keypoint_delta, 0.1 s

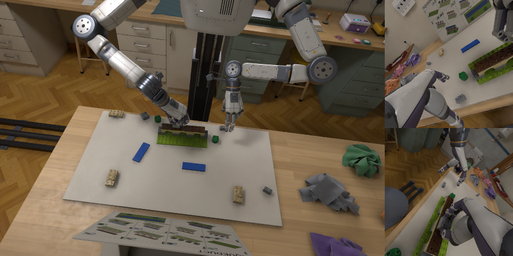R 0 755 639, 0 100 1, 100 0 -9, 26, tips 16 24 124, 25 64 126, 6 66 125, -10 43 56, -22 42 51. L 219 767 681, 0 100 0, -10 0 99, 96, tips 15 13 123, 24 -105 124, 6 -106 125, -10 -40 67, -22 -39 59. Base. Camera 851, 7 78 63, 100 -9 0

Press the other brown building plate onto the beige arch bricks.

R499508499517500496487500498t504530490i497482494m500488496r500499500l501499501 L500503500502500484498500516t500488502i500512501m500512500r500500500l500500499 B500500500
